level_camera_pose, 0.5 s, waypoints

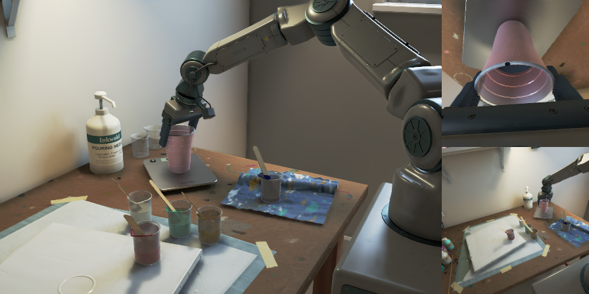R -121 447 1227, -28 92 26, -69 -1 -72, 85. Camera 562, 0 36 93, 100 0 0
R470612557472592526431499428085

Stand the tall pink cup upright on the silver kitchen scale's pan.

R470615557472592526431499428084
